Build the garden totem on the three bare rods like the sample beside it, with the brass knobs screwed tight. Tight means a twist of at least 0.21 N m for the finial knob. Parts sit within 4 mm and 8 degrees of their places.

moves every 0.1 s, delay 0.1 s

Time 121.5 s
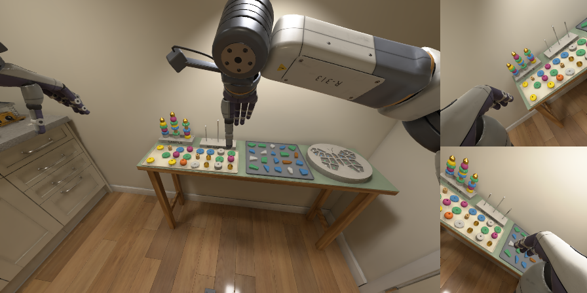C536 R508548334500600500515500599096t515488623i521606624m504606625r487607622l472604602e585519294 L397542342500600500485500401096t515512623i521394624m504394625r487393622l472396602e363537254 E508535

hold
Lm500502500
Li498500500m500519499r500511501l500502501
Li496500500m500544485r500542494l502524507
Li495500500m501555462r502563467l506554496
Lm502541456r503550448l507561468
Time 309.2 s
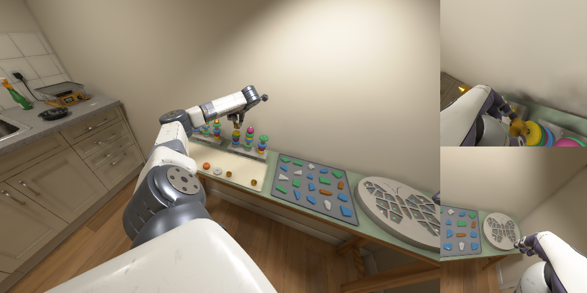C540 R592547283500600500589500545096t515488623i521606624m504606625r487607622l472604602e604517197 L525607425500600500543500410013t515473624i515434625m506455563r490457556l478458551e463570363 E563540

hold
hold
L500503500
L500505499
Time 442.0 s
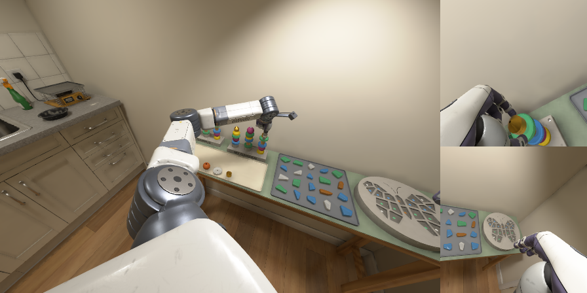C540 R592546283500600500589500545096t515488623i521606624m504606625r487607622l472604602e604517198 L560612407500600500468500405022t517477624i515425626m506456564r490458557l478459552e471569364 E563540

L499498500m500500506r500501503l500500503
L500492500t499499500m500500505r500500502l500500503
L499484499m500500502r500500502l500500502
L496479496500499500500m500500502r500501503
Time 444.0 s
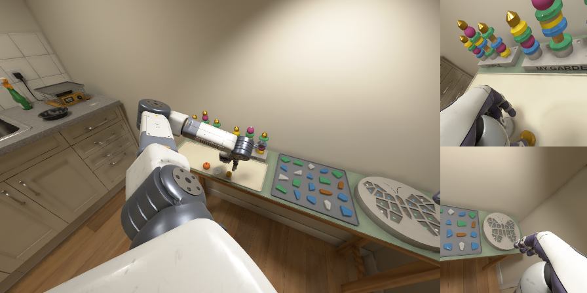C540 R592546283500600500589500545096t515488623i521606624m504606625r487607622l472604602e604517198 L514635373500600500540500408024t515480624i515425626m506456574r490460566l478461560e446559359 E563540

hold
L500500500
L500500500
hold
L501504499
L501509499500499500500
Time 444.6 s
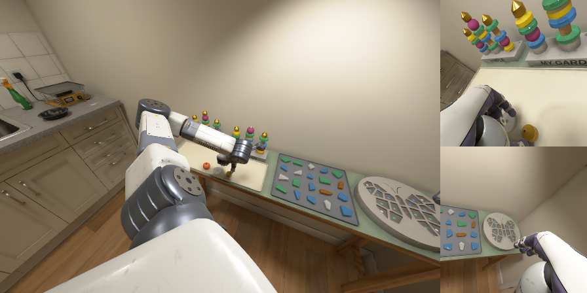C540 R592546283500600500589500545096t515488623i521606624m504606625r487607622l472604602e604517198 L512636372500600500542500409024t515480624i515425626m506456574r490460566l478461560e446559359 E563540

L501516499
L501522499
L501522499
L501517499
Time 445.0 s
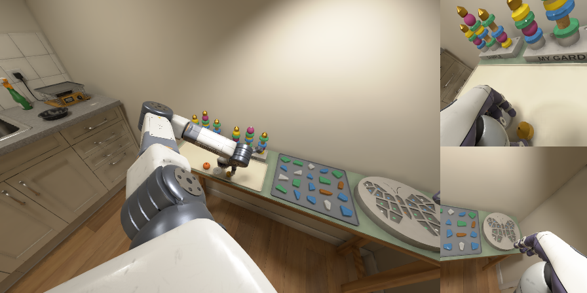C540 R592546283500600500589500545096t515488623i521606624m504606625r487607622l472604602e604517198 L513642372500600500543500410024t515480624i515425626m506456574r490460566l478461560e448562360 E563540

L500509500
hold
hold
Lt500498500i500504500
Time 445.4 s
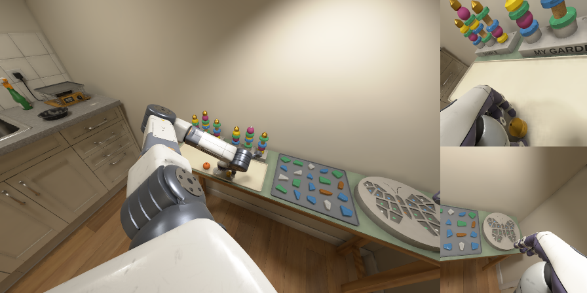C540 R592546283500600500589500545096t515488623i521606624m504606625r487607622l472604602e604517198 L513646371500600500543500410024t515480624i515425626m506456574r490460566l478461560e449564360 E563540

L500500500t500496500i500506500
Lt500496500i500506500
Lt500496500i500506500
Lt500497500i500506500
Lt500497500i500507500
